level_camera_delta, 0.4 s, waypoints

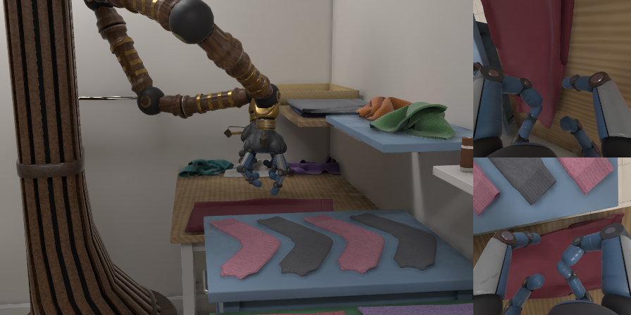R 77 423 1578, -5 98 -19, -63 12 77, 52, tips 0 -45 179, 34 0 132, 0 26 160, -34 0 133. L 78 428 1808, 3 93 -37, -76 26 60, 67, tips 0 41 177, 34 0 132, 0 -45 179, -34 0 132. Camera 1282, 0 20 98, 100 1 0

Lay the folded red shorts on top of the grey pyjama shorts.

R498514502497460508501t500503498i500500500m500505508r500500500 L501516500497466514499t500500500i500500500m500500500r500500501
